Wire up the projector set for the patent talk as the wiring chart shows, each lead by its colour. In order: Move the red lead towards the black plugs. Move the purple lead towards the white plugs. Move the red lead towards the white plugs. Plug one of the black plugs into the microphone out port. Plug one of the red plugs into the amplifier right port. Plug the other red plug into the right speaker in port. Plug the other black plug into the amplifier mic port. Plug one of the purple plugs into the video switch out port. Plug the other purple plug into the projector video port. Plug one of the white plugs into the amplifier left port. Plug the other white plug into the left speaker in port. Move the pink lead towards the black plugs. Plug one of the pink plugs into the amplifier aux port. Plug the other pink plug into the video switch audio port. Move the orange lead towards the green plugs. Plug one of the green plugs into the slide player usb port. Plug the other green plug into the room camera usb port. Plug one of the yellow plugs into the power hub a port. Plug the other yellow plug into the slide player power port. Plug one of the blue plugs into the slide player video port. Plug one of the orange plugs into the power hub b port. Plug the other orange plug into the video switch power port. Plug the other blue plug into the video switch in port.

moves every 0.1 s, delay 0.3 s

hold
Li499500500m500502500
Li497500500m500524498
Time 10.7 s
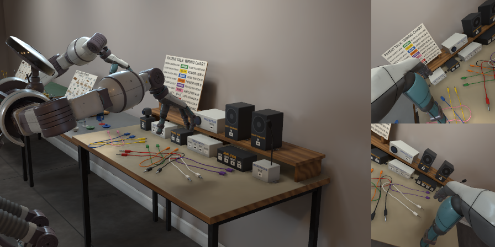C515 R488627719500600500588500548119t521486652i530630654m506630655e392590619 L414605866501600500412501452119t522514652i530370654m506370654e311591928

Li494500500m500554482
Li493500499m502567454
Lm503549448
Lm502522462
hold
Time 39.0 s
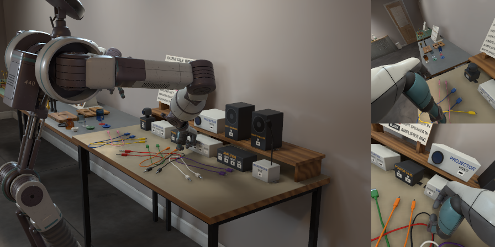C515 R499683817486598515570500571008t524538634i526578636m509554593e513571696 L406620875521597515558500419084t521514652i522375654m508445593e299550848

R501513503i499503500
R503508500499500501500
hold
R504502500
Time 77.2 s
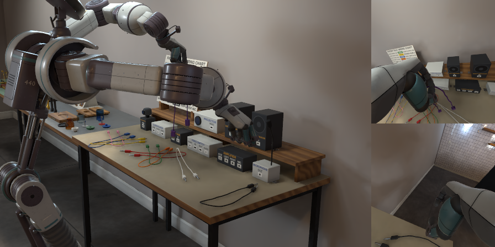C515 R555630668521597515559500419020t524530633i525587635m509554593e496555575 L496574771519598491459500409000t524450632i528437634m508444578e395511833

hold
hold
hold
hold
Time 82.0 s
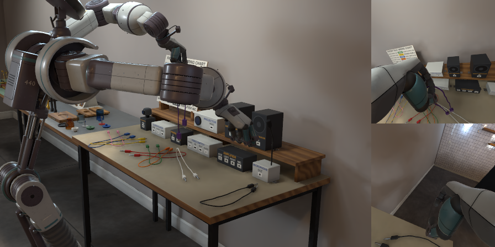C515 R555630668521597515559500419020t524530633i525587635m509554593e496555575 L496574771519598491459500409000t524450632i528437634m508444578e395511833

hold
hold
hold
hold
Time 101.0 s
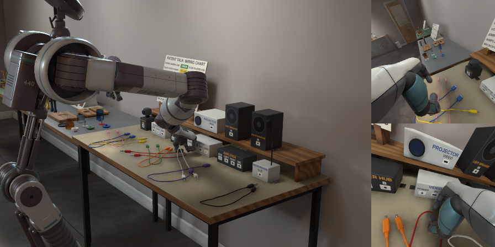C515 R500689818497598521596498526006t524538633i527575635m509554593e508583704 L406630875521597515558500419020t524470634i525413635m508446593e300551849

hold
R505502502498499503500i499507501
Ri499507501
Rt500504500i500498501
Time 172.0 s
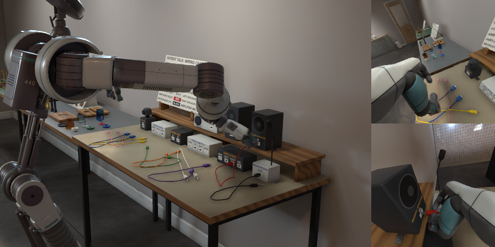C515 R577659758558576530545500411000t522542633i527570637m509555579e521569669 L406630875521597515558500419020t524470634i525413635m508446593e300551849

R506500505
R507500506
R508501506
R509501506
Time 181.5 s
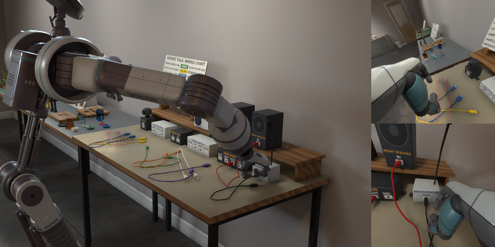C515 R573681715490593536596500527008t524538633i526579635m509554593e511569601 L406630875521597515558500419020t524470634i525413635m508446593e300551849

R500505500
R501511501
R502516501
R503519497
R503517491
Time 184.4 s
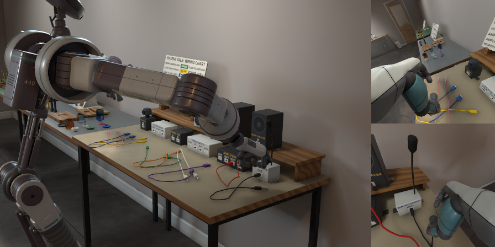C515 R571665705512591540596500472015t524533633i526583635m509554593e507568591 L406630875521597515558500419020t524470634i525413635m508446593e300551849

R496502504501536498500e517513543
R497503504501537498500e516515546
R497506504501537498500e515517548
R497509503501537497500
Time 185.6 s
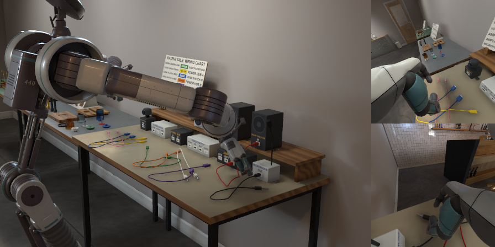C515 R568674705553585493486500401015t524533633i526583635m509554593e519585639 L406630875521597515558500419020t524470634i525413635m508446593e300551849

R503508499
hold
hold
hold
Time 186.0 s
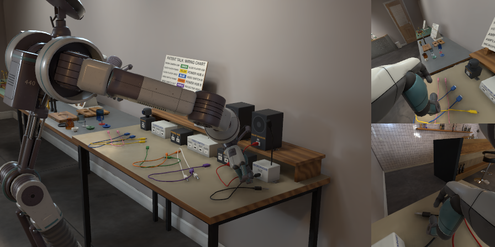C515 R570682704552584487476500403015t524533633i526583635m509554593e518590644 L406630875521597515558500419020t524470634i525413635m508446593e300551849

hold
R502502499
R505503497
R509507495500499501500
R512510494500498501500
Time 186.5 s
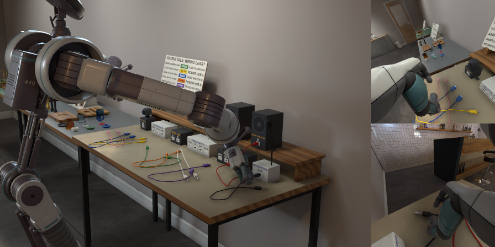C515 R570682704552584487476500403015t524533633i526583635m509554593e518590644 L406630875521597515558500419020t524470634i525413635m508446593e300551849

R511515494
R507517496
R503515498
R502509500
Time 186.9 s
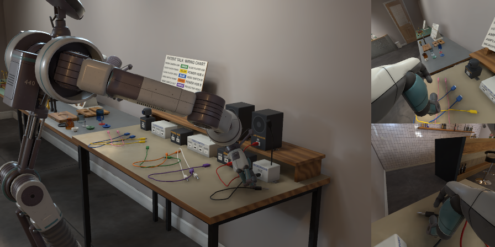C515 R574686702551585488478500402015t524533633i526583635m509554593e518591644 L406630875521597515558500419020t524470634i525413635m508446593e300551849

R501504500
hold
hold
Ri500501500
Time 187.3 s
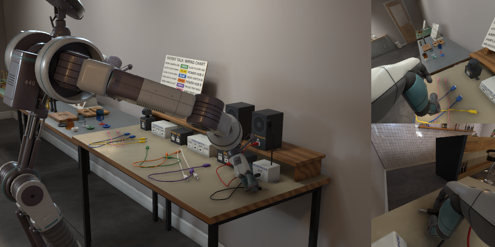C515 R575690702552585488478500402014t524534632i526583635m509554593e517593645 L406630875521597515558500419020t524470634i525413635m508446593e300551849

Rt500499501
R501501499t499502501i500497500
R501499499t499504501i500496501
hold
Rt500504500i501495500
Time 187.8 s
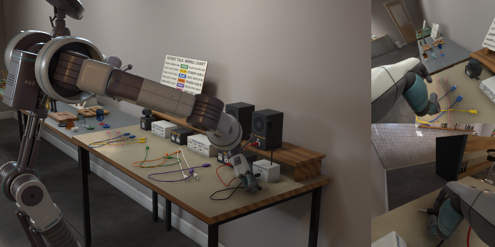C515 R575690702552585489478500402014t525534633i526583635m509554593e517593645 L406630875521597515558500419020t524470634i525413635m508446593e300551849

R500500499500500500500i501494500
hold
Rt500502500i501495500
Rt500503500i501495500
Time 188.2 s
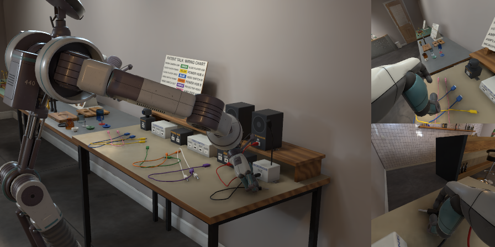C515 R575690702551585489478500402007t524538633i527576636m509554593e517593645 L406630875521597515558500419020t524470634i525413635m508446593e300551849

Ri501495500
Rt500499500i500499500
R500498500t501509495i501491494m500500498
R499493500t502520489i503482487m500499496
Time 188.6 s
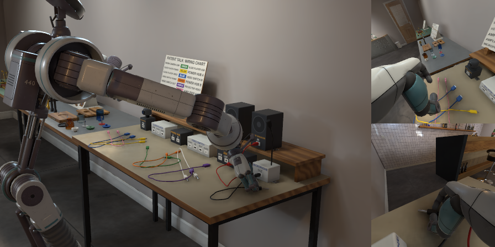C515 R575690701552585489478500402002t524540634i528571636m509554593e517593645 L406630875521597515558500419020t524470634i525413635m508446593e300551849

R497485502500499500500t503527485i505476483
R493476503500498500500m500500496
R485473508502495500500t504527486i505475483m500500496
R475475513503491500500i505474482m500500496
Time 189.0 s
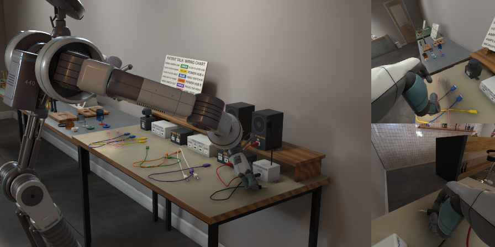C515 R574687701552585489479500402000t524541632i528570635m509554590e518591643 L406630875521597515558500419020t524470634i525413635m508446593e300551849

R467481517504487501500m500500496
R463487520505484501500t505526484m500500496
R462492521505484501500
R463495524505483501500m500500496
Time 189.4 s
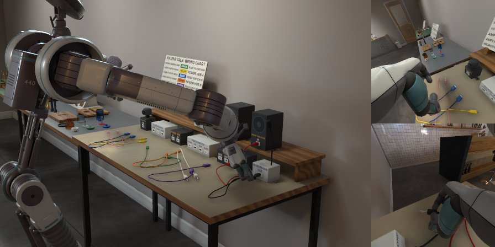C515 R565677707552585498490504401000t524542633i527570636m509554585e518586638 L406630875521597515558500419020t524470634i525413635m508446593e300551849

R465497526505483502500
R467500527506483502500e501496499
R469504529506483502500m500502499
R471507530505482502500
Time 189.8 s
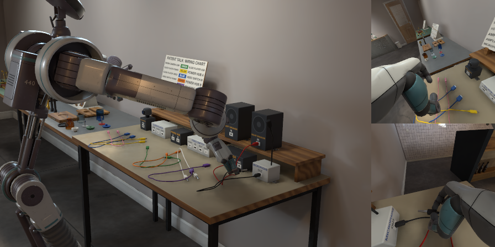C515 R551674717550585516513511401000t524542633i527570636m509554580e518585634 L406630875521597515558500419020t524470634i525413635m508446593e300551849

R477511533505483503500
R487516536505485503500
R499518535504488503500
R511517530502492502500
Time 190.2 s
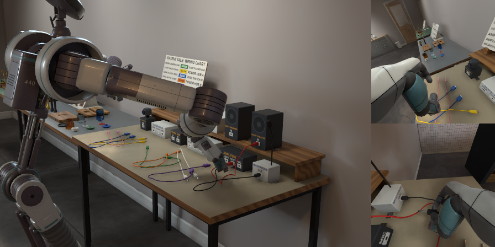C515 R539677729541585533536518408001t524542633i527570636m509556579e519585636 L406630875521597515558500419020t524470634i525413635m508446593e300551849

R516513520
R514509512501499500500
R508505505
R504502502
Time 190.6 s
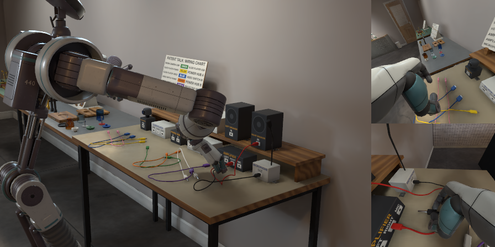C515 R541683742535585540546522414001t524542633i527570636m509556579e519588643 L406630875521597515558500419020t524470634i525413635m508446593e300551849

hold
hold
hold
hold
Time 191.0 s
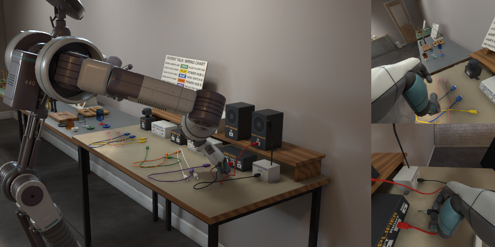C515 R543684743535584541546523414001t524542633i527570636m509556579e518589644 L406630875521597515558500419020t524470634i525413635m508446593e300551849

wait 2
R502500501
R504500503499501501500
R507499505499502502500
R511499508498503503500
R515499510498503503500
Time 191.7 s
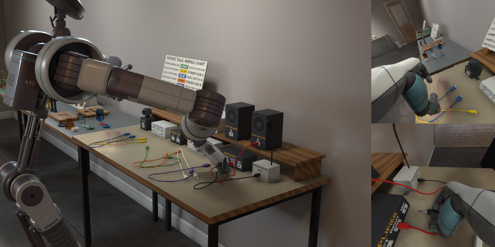C515 R544685744535585540546522414001t524542633i527570636m509556579e518589644 L406630875521597515558500419020t524470634i525413635m508446593e300551849

R516499512
R515499511499501501500
R513500509t505528484i506472481m500500499
R509500506
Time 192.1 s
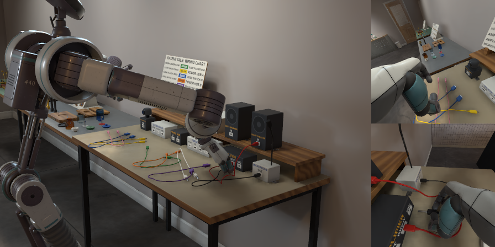C515 R549684747533587537542522412001t524542633i527570636m509556579e519589649 L406630875521597515558500419020t524470634i525413635m508446593e300551849

R505500504
Rt505529483i506471479
hold
R501501500
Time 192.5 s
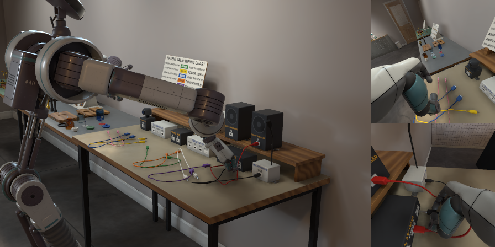C515 R553684750533587537541522412000t523542633i527570637m509556578e519589652 L406630875521597515558500419020t524470634i525413635m508446593e300551849

hold
R500500500
hold
hold
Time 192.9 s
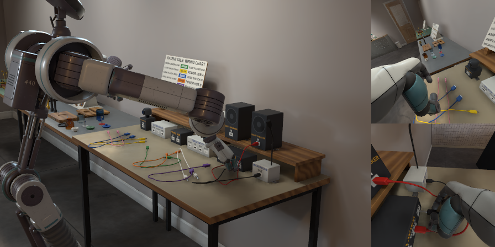C515 R553684750533587537542522412000t523542633i528570637m509556578e519589652 L406630875521597515558500419020t524470634i525413635m508446593e300551849

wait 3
R501500501e500497503
R503500503500501500500e500497505
R505500504500502500500
R505502503
R505501503
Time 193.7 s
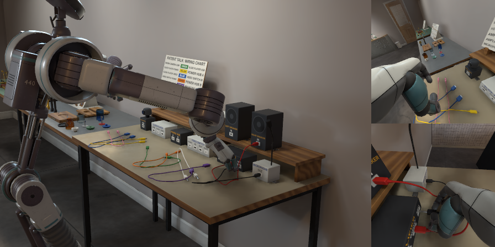C515 R553684750533587537541522412000t523542633i528570637m509556578e519588653 L406630875521597515558500419020t524470634i525413635m508446593e300551849

R506500504
R506500505
R507501504
R507501504
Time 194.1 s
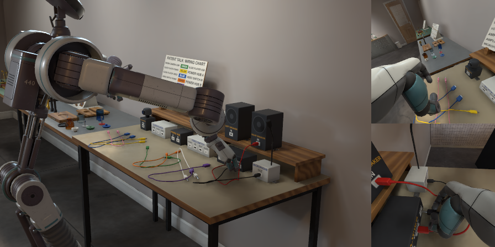C515 R555684752534587536540522411000t523542633i528570637m509556578e518588655 L406630875521597515558500419020t524470634i525413635m508446593e300551849

R507500505
R507500506
R508500506
R508500505
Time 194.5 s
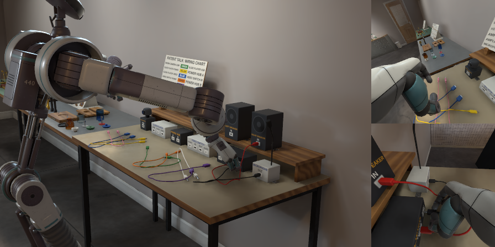C515 R556684753534587536540522411000t522542633i528570637m509556578e518588656 L406630875521597515558500419020t524470634i525413635m508446593e300551849

R507500505
R506500505
R506500504
R506501504
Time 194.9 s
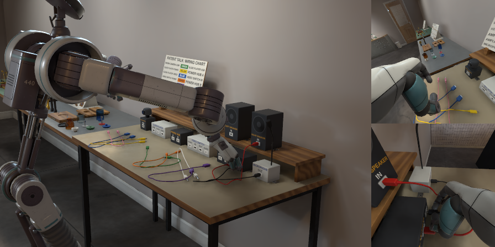C515 R558684754534587536540522411000t520543633i528570637m509556578e518588657 L406630875521597515558500419020t524470634i525413635m508446593e300551849

R506501505500501500500
hold
R507501506
R506501505
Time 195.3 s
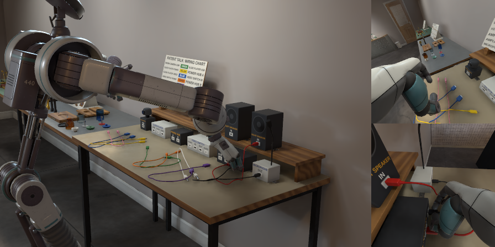C515 R559684755534587536540522411000t520543633i527570637m509556578e518589658 L406630875521597515558500419020t524470634i525413635m508446593e300551849

R504501504
R503501502
hold
hold
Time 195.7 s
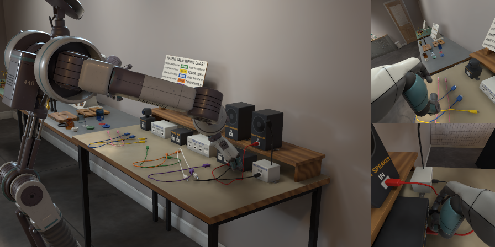C515 R559684755534587536539522411000t520543633i527571637m509556578e518589658 L406630875521597515558500419020t524470634i525413635m508446593e300551849

R503500503
hold
hold
R501501500
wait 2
R501501501
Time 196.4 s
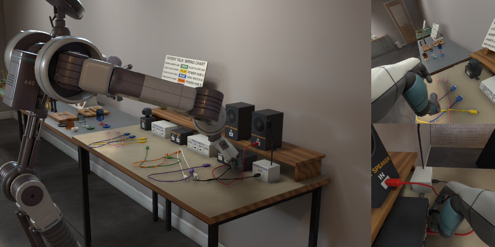C515 R559684755534587536539522411000t520543633i528570638m509556578e518589658 L406630875521597515558500419020t524470634i525413635m508446593e300551849

R500500500500500500500
hold
hold
hold
Ri506472479m500500501
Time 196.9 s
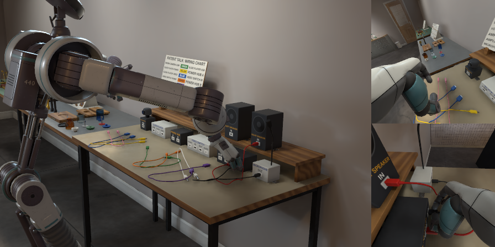C515 R559684755534587537540522411000t521543633i528570638m509556578e518589657 L406630875521597515558500419020t524470634i525413635m508446593e300551849

R502500502t506518490i503482486m500499504
R503500503t504500498i499502495m500499507
Rt504488502i498515498m500498510
Rt504485503i498517499m500499510
Rt502485503i498516500m499500507
R500501500t500495499i499505500m499501504
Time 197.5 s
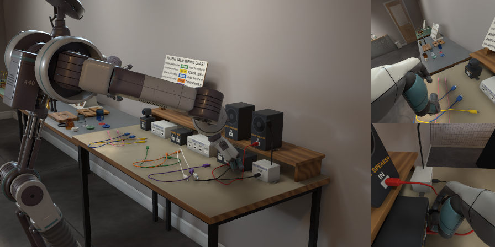C515 R559684755534587536540522411003t523541632i527574634m509554585e518589658 L406630875521597515558500419020t524470634i525413635m508446593e300551849

Rt500498499
hold
Ri500499500
R500499500
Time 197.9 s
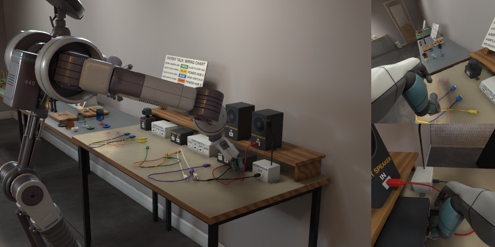C515 R560684755534587536540522411022t524529633i525588635m508554592e518589658 L406630875521597515558500419020t524470634i525413635m508446593e300551849

R498495499
R495489497
R489479492t500501500
R481472487
R470468485499500501500
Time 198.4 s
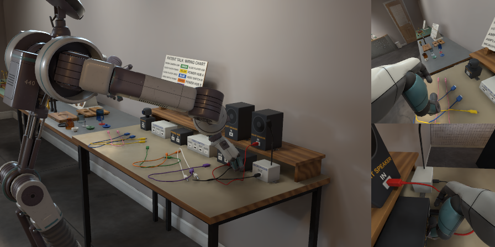C515 R559683755534587536540522411021t524529633i525587635m508554593e518588657 L406630875521597515558500419020t524470634i525413635m508446593e300551849

R460469489497500501500
R454474504494500501500
R452482520492499500500
R452494532490499500500e497498552
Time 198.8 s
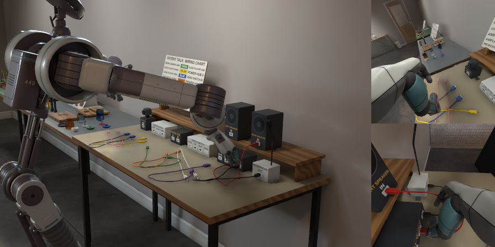C515 R550672750534587536540522411021t524530633i525587635m508554593e520583650 L406630875521597515558500419020t524470634i525413635m508446593e300551849

R453504535489498500500e494492563
R455515535490498500500e491488569
R460522531491498500500e487485570
R471529524493499500500e485492559
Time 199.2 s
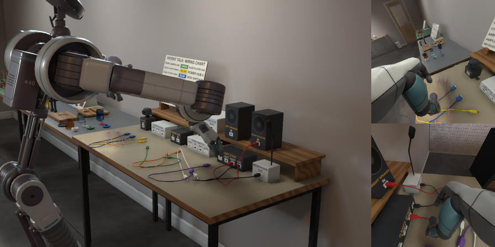C515 R532666757534590527541512409020t524530633i525587635m508554593e519581667 L406630875521597515558500419020t524470634i525413635m508446593e300551849

R483528518495500500500e486503540
R494525509
R499518503
R503507500
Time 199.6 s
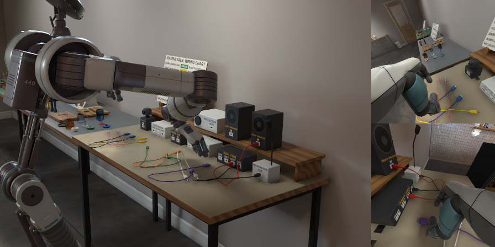C515 R518676768534592517542501409020t524530633i525587635m508554593e514578690 L406630875521597515558500419020t524470634i525413635m508446593e300551849

hold
R500500500500499500500
hold
hold
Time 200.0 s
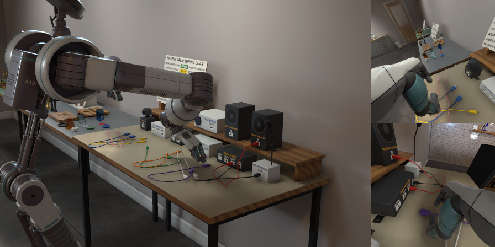C515 R518682770534593516542500409020t524530633i525587635m508554593e513581692 L406630875521597515558500419020t524470634i525413635m508446593e300551849

R501501500
R504502500
R508505500
R513509501
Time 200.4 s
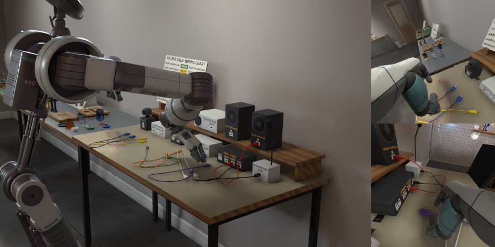C515 R517682770534593516543500410020t524530633i525587635m508554593e513581692 L406630875521597515558500419020t524470634i525413635m508446593e300551849

R513514502
R511517502
R505516501
R503512500
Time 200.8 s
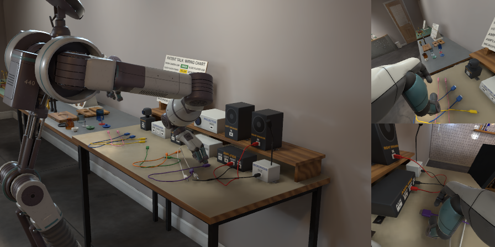C515 R521684770534593516543500410020t524530633i525587635m508554593e512582692 L406630875521597515558500419020t524470634i525413635m508446593e300551849

R501506501
R500503500
hold
Rt500499500
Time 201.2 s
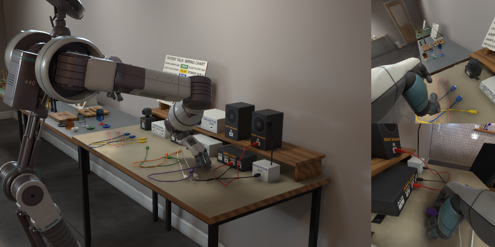C515 R524690770534593516543500410020t524530633i525587635m508554593e511585693 L406630875521597515558500419020t524470634i525413635m508446593e300551849

hold
R500501500t499501501i500498501
R500499500t499504501i500496501
R500498500
Rt500504500i501495500
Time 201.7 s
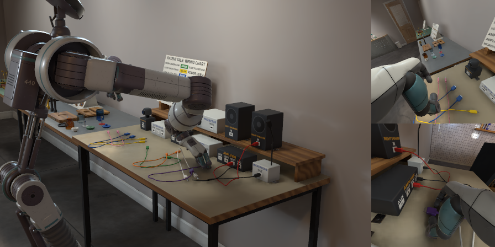C515 R523690771534593516543500410020t525530633i525587635m508554593e511585693 L406630875521597515558500419020t524470634i525413635m508446593e300551849

Ri501495500
Ri501495500
Rt500502500i500495500
Rt500502500i500495500
